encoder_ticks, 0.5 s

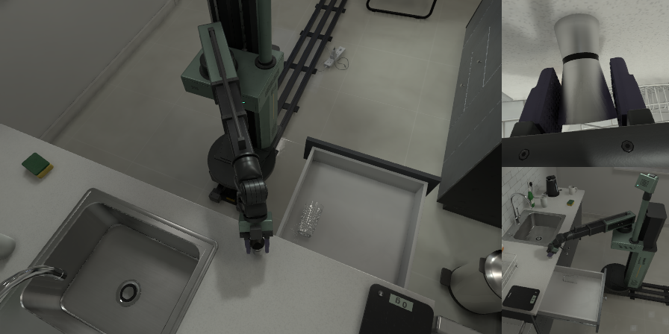R joints -37 123 123 -9 -54 15, 662 440 963, 54 26 -80, -43 90 0, 44. Torso joints 639. Camera 882 586 1872, -44 -26 -86, -41 91 -7
1621,123,123,1947,1436,2214,44,639

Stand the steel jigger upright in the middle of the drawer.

1622,123,123,1947,1436,2214,34,651
